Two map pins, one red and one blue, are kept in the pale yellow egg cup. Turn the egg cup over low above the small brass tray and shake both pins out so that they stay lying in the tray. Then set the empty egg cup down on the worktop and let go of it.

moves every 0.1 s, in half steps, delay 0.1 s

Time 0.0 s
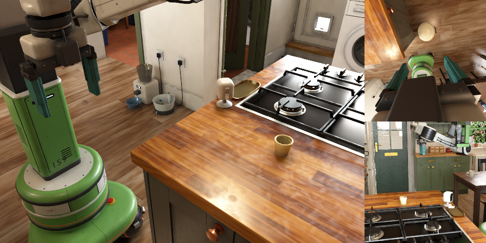C533 R446573381500600500431500427094e506528437

hold
Re502510495
Re506528489
Re505540481
R500500500e505542481
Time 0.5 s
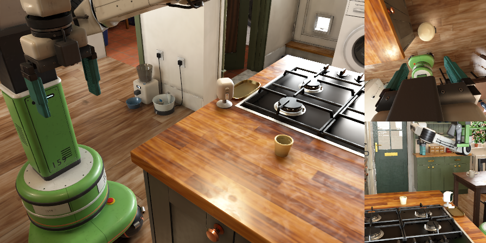C533 R446573381500600500431500427094e507533434

R512506498497498499500e506542489
R529518493494494496500e511536506
R560534488489488494500
R587550486485484489500
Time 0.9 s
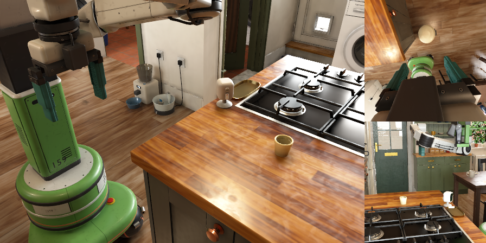C533 R453577379502600496435498424094e510541436

R609560488482482486500
R621564492480480482500
R627562502479480480500e523576588
R629560512479482480500
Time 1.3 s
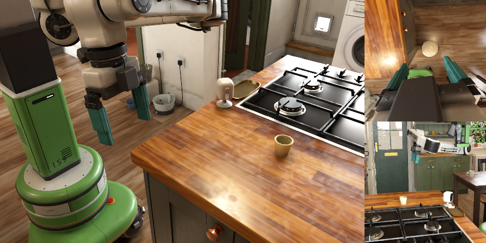C533 R478591378516597483446494416094e515552453

R629560523481482477500
R626556533482484477500e496590596
R499500498499500498500
hold
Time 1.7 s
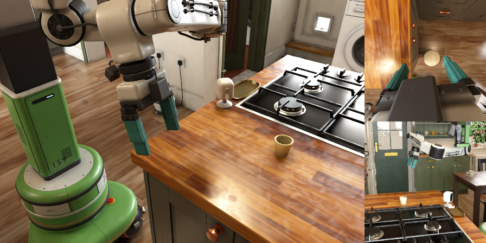C533 R486595379521596479449492415094e516558460

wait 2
R501498502
R503500501
R504508499
R508522499
